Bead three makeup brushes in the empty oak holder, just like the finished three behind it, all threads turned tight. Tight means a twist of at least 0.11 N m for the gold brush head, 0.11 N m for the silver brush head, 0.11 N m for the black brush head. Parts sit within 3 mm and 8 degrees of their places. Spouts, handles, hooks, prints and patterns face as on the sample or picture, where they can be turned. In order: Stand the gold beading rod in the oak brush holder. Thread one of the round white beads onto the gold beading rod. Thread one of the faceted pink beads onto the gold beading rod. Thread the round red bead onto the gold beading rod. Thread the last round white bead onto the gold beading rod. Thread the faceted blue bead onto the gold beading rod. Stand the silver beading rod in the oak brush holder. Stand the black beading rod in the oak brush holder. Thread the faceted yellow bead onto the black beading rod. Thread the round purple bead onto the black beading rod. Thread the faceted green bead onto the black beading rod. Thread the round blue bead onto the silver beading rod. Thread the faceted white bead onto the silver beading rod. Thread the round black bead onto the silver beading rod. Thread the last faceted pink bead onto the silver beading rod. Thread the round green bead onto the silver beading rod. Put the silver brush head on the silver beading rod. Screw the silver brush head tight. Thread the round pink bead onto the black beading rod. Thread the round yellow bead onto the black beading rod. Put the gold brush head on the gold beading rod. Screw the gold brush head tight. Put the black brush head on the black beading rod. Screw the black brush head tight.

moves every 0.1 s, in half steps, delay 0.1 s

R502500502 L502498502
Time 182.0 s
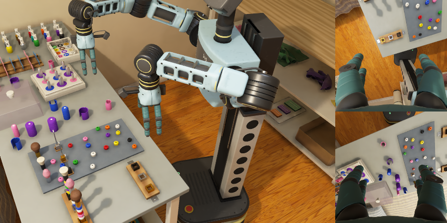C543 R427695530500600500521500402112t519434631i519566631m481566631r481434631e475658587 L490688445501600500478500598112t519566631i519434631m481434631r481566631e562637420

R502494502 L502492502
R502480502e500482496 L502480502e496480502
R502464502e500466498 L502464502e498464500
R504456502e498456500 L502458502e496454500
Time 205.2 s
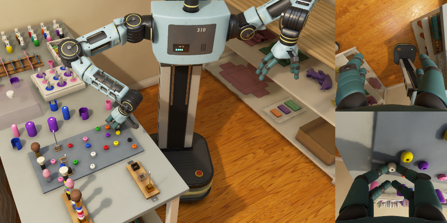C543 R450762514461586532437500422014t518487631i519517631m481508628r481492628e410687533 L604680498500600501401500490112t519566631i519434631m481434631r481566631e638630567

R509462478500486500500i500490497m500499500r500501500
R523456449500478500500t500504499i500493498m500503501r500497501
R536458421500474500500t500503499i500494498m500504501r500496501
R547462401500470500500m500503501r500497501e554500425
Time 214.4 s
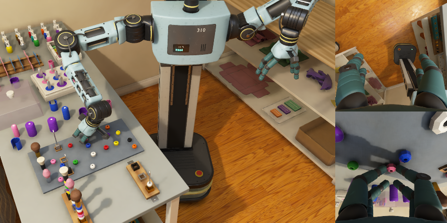C543 R418762493456587523454500411015t518485630i519516631m481510629r481490629e406681539 L604680498500600501401500490112t519566631i519434631m481434631r481566631e638630567

R502496502m500503501r500497501
R506480498500496500500
R514462488500490500500
R539456465500482500500e513492470
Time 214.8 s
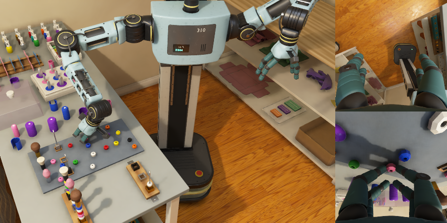C543 R418760493455587523455500411016t518484631i519516631m481511629r481489629e406681539 L604680498500600501401500490112t519566631i519434631m481434631r481566631e638630567

R566458442500476500500e528490441
R586462426500474500500
R592462420500474502500
R594462421500472500500
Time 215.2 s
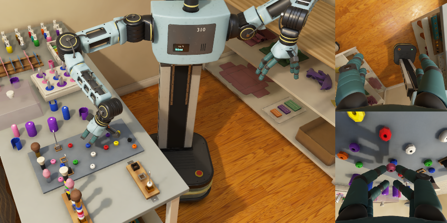C543 R428754484453587517466500406016t518484631i519516631m481512629r481488629e410679531 L604680498500600501401500490112t519566631i519434631m481434631r481566631e638630567

R592462420500472500500
R592462420500472500500
R592462420500472500500
R592464420498472500500t500504499i500494498m500498500r500502500
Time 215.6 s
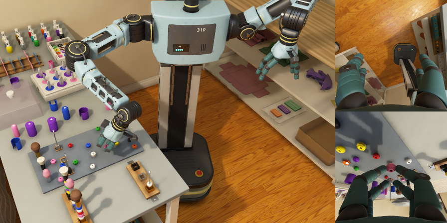C543 R446746467450586509485501401016t518484631i519516631m481512629r481488629e421679517 L604680498500600501401500490112t519566631i519434631m481434631r481566631e638630567

R592464420498472500500t500505498i500493497m500497499r500503499e584486438
R590462420498472498500i500492497m500496499r500504499
R590462420498472498500t500506498i500491497
R590462420498472500500m500497499r500503499
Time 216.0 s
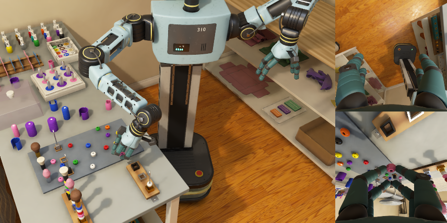C543 R463740452450586500502501400015t518484631i519516631m481509629r481491629e435677505 L604680498500600501401500490112t519566631i519434631m481434631r481566631e638629567

R590464420498472500500
R588464422498474500500
R582466428498476500500
R566472444498480500500
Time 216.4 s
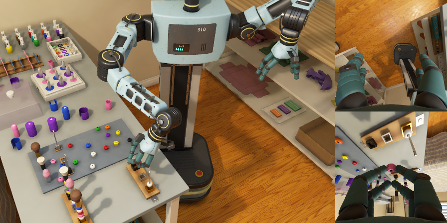C543 R479733437450586492518502402015t518485631i519516631m481508628r481493628e453675498 L605680498500600501401500490112t519566631i519434631m481434631r481566631e639629567

R547480459498484500500
R525488479
R508494490t500504499i500492497m500501500r500499500
Rt500502499i500495498m500504501r500496501
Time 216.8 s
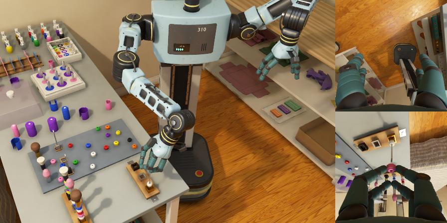C543 R488730430451586488526501403015t518485631i519516631m481508628r481493628e466675496 L605680498500600501401500490112t519566631i519434631m481434631r481566631e639629567

R496500502498498498500
Rm500503501r500497501
Ri500496499
hold
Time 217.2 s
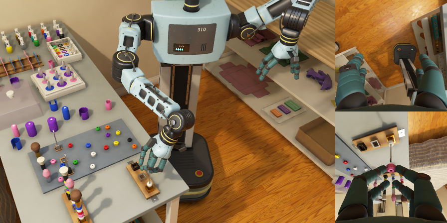C543 R488730430452587487527500404016t518484631i519516631m481511629r481489629e466675496 L605680498500600501401500490112t519566631i519434631m481434631r481566631e639630567

hold
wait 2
R496500502
hold
hold
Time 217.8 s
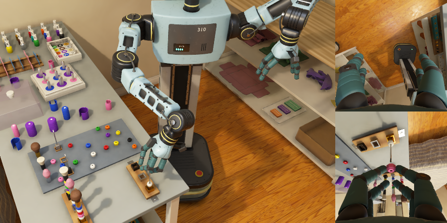C543 R488730430452587487527500404016t518484630i519516631m481511629r481489629e466675496 L605680498500600501401500490112t519566631i519434631m481434631r481566631e639630567

hold
R498510504
R498522504
R498534504
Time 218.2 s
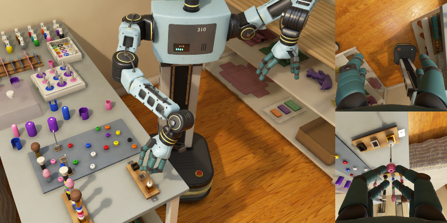C543 R487731430452587487527500404016t518484630i519516631m481511629r481489629e466675496 L605680498500600501401500490112t519566631i519434631m481434631r481566631e639629567

R498544504
R498560502
R498574502e520532501
R498568502
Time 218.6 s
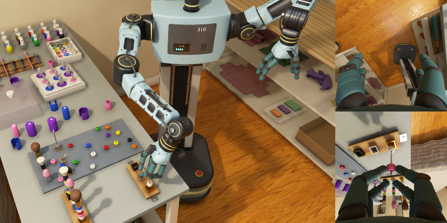C543 R487740430452587487527501404016t518484630i519516631m481511629r481489629e466679496 L605680498500600501401500490112t519566631i519434631m481434631r481566631e639629567

R498554502t500502500i500496499
R498532504t500501500i500499500
R498516504t500499500i500501500m500501500r500499500
Rt500497500i500503500m500504500r500496500
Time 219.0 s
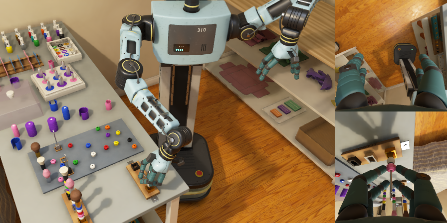C543 R487750430452587487527501404017t518484631i519517631m481511629r481489629e469683497 L605680498500600501401500490112t519566631i519434631m481434631r481566631e638630567

Rt500496500i500504500m500505500r500495500
Rm500505501r500495501
Rm500505501r500495501
Rt500499500m500505501r500495501
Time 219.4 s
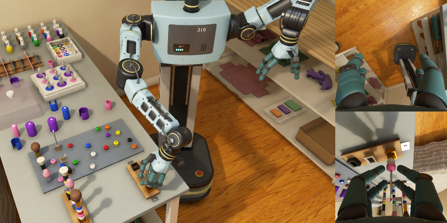C543 R487750430452587487527500404024t518480631i519520631m481516630r481484630e469684497 L605680498500600501401500490112t519566631i519434631m481434631r481566631e638630567

R498496502i500501500m500504501r500496501
R498476502500502502500m500503501r500497501
R498452502
R500420504498502502500
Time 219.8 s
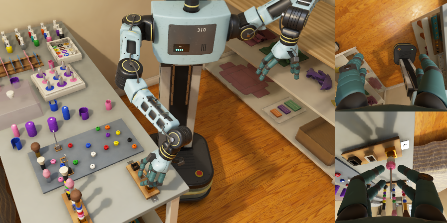C543 R487748430451586487526501404026t518479631i519521631m481520631r481480631e469683497 L605680498500600501401500490112t519566631i519434631m481434631r481566631e638630567

R498398504498502504500
R496382506
R488380510500502506500e488442502
R463406525500502506500e458446505
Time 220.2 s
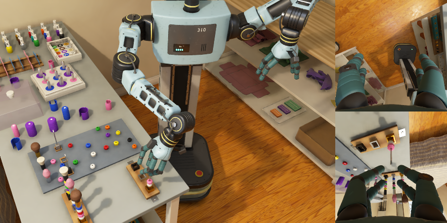C543 R487730430450585486526500403026t518479631i519521631m481521631r481479631e466676496 L605680498500600501401500490112t519566631i519434631m481434631r481566631e639630567

R433444542500504506500e422466512
R410492558500504506500e395488521
R398524563500504506500
R396544565
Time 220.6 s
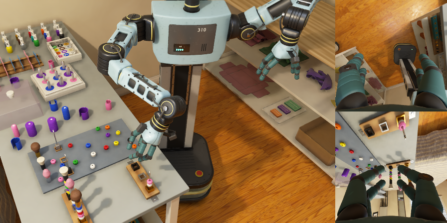C543 R476721437446583486524500403026t518479631i519521631m481521631r481479631e454668498 L605680498499600501401499490112t519566631i519434631m481434631r481566631e639630567

R398550565500504504500
R398552563500504506500
R398552565
R398552565502502504500
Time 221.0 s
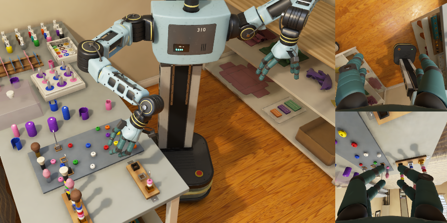C543 R458729448444581486523500403026t518479631i519521631m481521631r481479631e435671506 L604680498499600501401500490112t519566631i519434631m481434631r481566631e639630567

R400550565500502504500e426512560
R400550563500504506500
R400550563
R402550563500502504500
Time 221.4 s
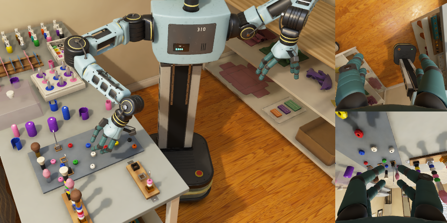C543 R439739460441580487522500402026t518479631i519521631m481521631r481479631e420674517 L604680498500600501401500490112t519566631i519434631m481434631r481566631e639629567

R402548563500502504500
R402548563500502506500
R402548563500504506500
R404548561
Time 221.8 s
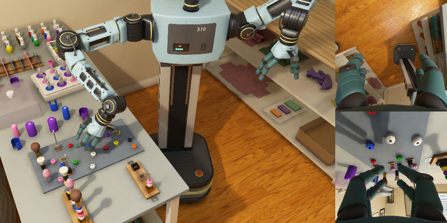C543 R422748471439578487521500402026t518479631i519521631m481521631r481479631e410677531 L604680498500600501401500490112t519566631i519434631m481434631r481566631e639629567

R410544558500502504500
R427534548
R449524537
R471512521498502502500
